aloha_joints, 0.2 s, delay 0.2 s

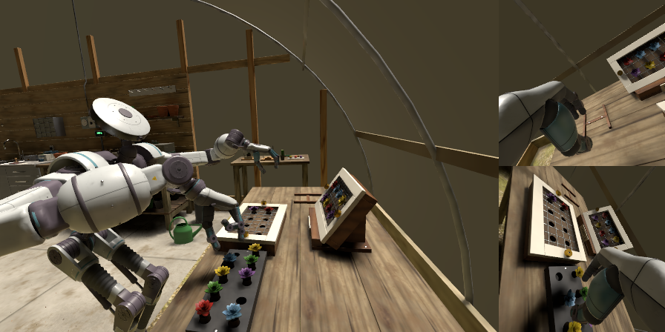R joints 118 70 -72 118 74 -63 -2, 732 -312 109, 24 -24 -94, 70 71 0, 38, tips 21 18 153, 21 98 155, 9 54 93. L joints 111 66 -58 121 45 -80 60, 774 332 197, 34 5 -94, -93 -16 -34, 50, tips 21 -23 154, 33 -93 154, 9 -93 154. Torso joints 293. Base. Camera 951 -925 445, -22 96 -18, 98 21 -6
[1.937, 1.160, -1.018, 2.113, 0.784, -1.388, 1.044, 0.42, 0.021, -0.023, 0.154, 0.033, -0.093, 0.154, 0.009, -0.093, 0.154, 2.056, 1.224, -1.262, 2.051, 1.285, -1.107, -0.032, 0.32, 0.021, 0.018, 0.153, 0.021, 0.098, 0.155, 0.009, 0.054, 0.093, 0.293, 0.000, 0.000, 0.000]

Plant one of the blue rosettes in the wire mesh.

[1.938, 1.159, -1.018, 2.113, 0.784, -1.390, 1.044, 0.42, 0.021, -0.023, 0.154, 0.033, -0.093, 0.154, 0.009, -0.094, 0.154, 2.029, 1.240, -1.267, 2.049, 1.272, -1.078, -0.046, 0.32, 0.021, 0.018, 0.154, 0.021, 0.098, 0.155, 0.009, 0.054, 0.093, 0.293, 0.000, 0.000, 0.000]
